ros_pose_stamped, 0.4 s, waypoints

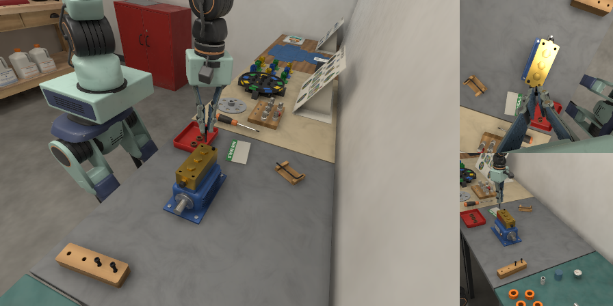R 436 -57 208, 0 0 -100, -80 -60 0, 8. Base. Camera 651 -516 541, -22 73 -64, 92 37 10
pose: {position: {x: 0.4357, y: -0.0574, z: 0.2079}, orientation: {x: 0.895, y: -0.446, z: -0.001, w: 0.001}}
gripper: {position: 0.0084}
base: {forward: 0.0000, left: 0.0000, turn_left: 0.000}

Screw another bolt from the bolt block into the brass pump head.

pose: {position: {x: 0.4316, y: -0.0603, z: 0.2038}, orientation: {x: 0.895, y: -0.446, z: -0.001, w: 0.000}}
gripper: {position: 0.0059}
base: {forward: -0.0001, left: 0.0000, turn_left: 0.000}
